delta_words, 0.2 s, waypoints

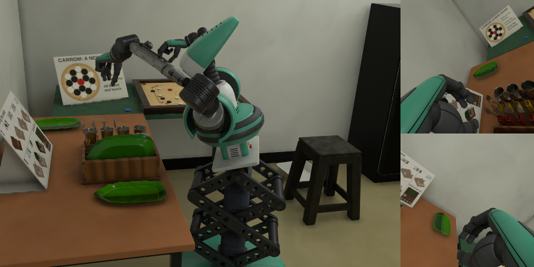R -151 461 2127, -46 89 -1, -89 -46 -5, 18, tips 15 30 125, 24 63 125, 6 63 125, -10 41 66, -22 39 60. L -317 433 1630, -17 96 20, 63 26 -73, 27, tips 15 -26 124, 24 -68 125, 6 -68 125, -10 -40 66, -21 -39 60. Base. Camera 816, 2 36 93, 100 -4 0

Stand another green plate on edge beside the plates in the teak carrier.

R left 1 near 1 tipaway 0 open 1t500499500i500500500m500500500r500500499l500500500 L right 0 close 1t500500500i500500500m500500500r500500500l499500500 B565443370
